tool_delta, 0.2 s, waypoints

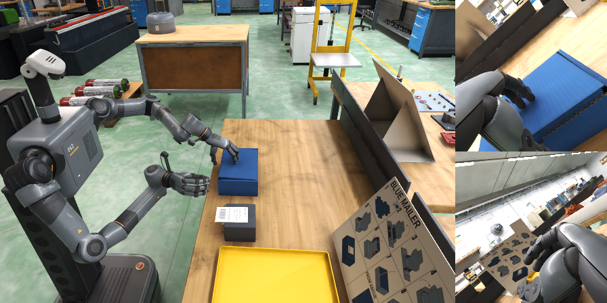R -106 676 882, 99 9 10, 12 -26 -96, 26, tips 17 26 123, 25 68 125, 6 68 124, -15 68 121. L -39 746 1109, 15 99 0, -99 15 9, 72, tips 17 -3 124, 28 -92 125, 6 -92 124, -17 -91 121. Base. Camera 843, -2 53 85, 100 4 0

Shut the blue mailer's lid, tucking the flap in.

R500500500t500500500i500500500m500500500r500500500 L499500507499500500499t500500500i500501501m500500500r500500500 B500500500
